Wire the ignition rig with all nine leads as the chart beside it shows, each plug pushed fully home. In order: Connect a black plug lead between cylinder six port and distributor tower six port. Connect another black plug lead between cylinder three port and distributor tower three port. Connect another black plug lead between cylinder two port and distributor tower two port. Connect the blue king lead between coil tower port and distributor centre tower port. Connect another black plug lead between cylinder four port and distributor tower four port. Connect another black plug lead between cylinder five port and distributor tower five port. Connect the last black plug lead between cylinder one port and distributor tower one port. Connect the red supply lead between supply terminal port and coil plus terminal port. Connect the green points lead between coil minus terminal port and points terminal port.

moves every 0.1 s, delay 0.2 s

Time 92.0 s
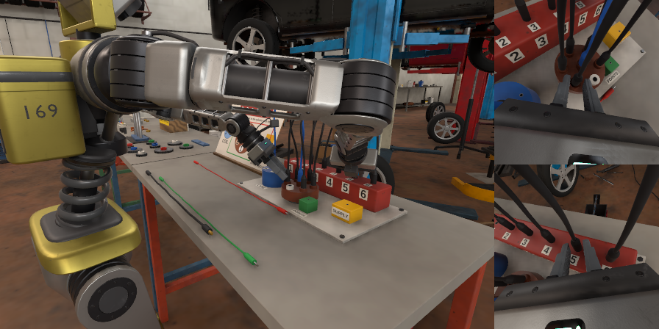C516 R579565448536562570589500454024e537504347 L529569454567571479470501405024e429520499

R465495473485494499500 L450494520509504511500
R456502476479491499500 L443501524512506515500
R452507480476489499500 L441505527513507518500
R450508482475489499500 L440507528513508519500
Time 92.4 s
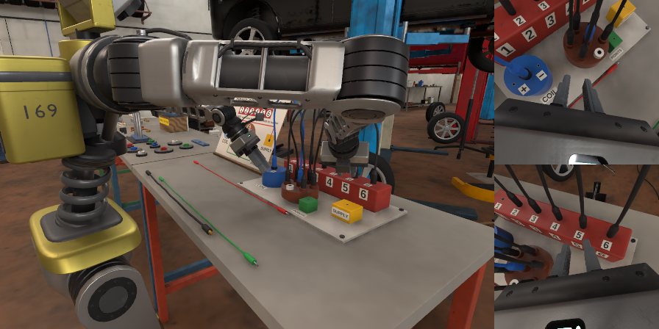C516 R570562439533570564591495459024e536499338 L515565460560578483467505406024e421513506

R450508483475489499500e504487518 L440507529514508518500e474479510
R450507483476489499503e504486524 L440507529514507518500e475481508
R450507483476490499500 L440506530513507518500e474485506
R450508483476490499500 L440506530512507518503e472487505
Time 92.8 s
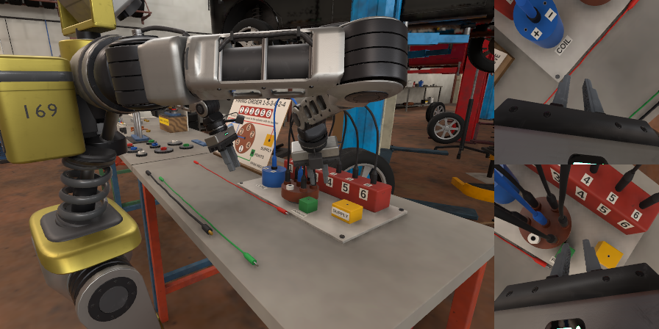C516 R549565431525588540596482479024e537494341 L490568472538593495455514412024e408504512

R450507483476489499500 L440505530512507518500e471488504
R450506482476489499500 L439504530513507518500e472491502
R450506482476489499500 L439505530513507518500e472493501
R450506482476490499500 L440504530513507518500e472494500
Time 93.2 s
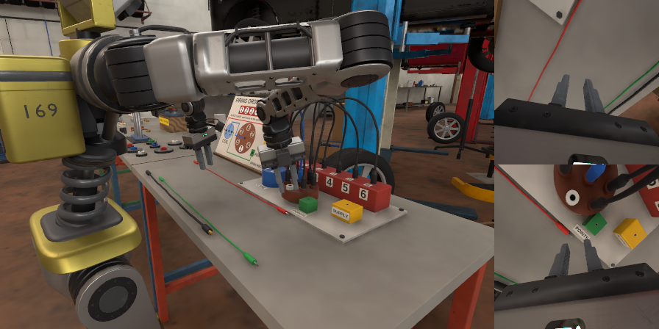C516 R527568424522597511597478501027e538489355 L464570485514598511442517420027e396498514

R450505482476490499500 L440504530512507518500e472497499
R451505482477489499500 L440503530512507519500e472499497
R452504482477489498500 L440502530513507520500e473501496
R453503482476489498500 L441501530514507520500e474502495
